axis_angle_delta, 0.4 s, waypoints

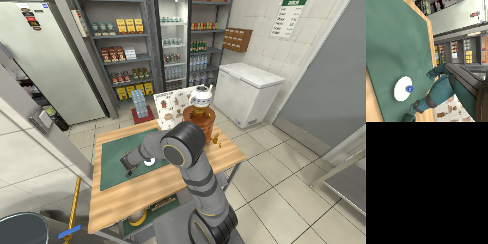R 478 148 945, 13 -48 -87, 96 27 0, 73, tips 13 -3 104, 17 82 105, 4 83 105. Base. Camera 16 124 1559, 68 -31 -66, -42 -91 0

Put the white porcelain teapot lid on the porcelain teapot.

position: 0.3 -1.0 -3.8; rotation: 0.41 -0.37 0.83 0.1; gripper: 3.9; thumb: 0.0 1.4 0.0; index: 0.0 -1.9 0.0; middle: 0.0 -2.1 0.1
base: 0.0 0.0 0.0
